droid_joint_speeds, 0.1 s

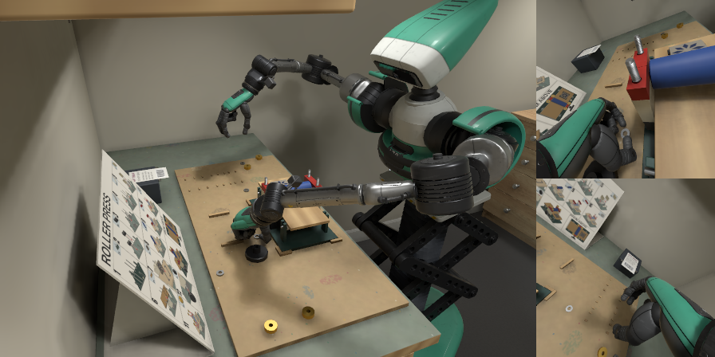R joints 147 78 -118 116 82 -70 40, 527 -313 983, -1 0 -100, 100 0 -1, 44, tips 15 17 125, 23 76 125, 6 76 125, -10 40 66, -21 39 60. L joints 113 31 -117 82 132 -39 -27, 573 19 809, -21 -12 -97, -50 87 0, 9, tips 18 -30 106, 18 -63 108, 6 -44 75, -10 -40 66, -21 -39 60. Torso joints 160. Base. Camera 831 767 1415, -32 -82 -47, -93 36 1

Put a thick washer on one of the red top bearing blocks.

[0.00, 0.00, 0.00, 0.00, 0.00, 0.00, 0.00, 0.54, 0.000, 0.000, 0.000, 0.000, 0.000, 0.000, 0.000, 0.000, 0.000, 0.000, 0.000, 0.000, 0.000, 0.000, 0.000, 0.00, 0.00, 0.00, 0.00, 0.00, 0.00, 0.00, 0.94, -0.002, -0.012, 0.002, 0.002, 0.011, 0.000, 0.000, 0.000, 0.000, 0.000, 0.000, 0.000, 0.000, 0.000, 0.000, 0.000, 0.000, 0.000, 0.00]
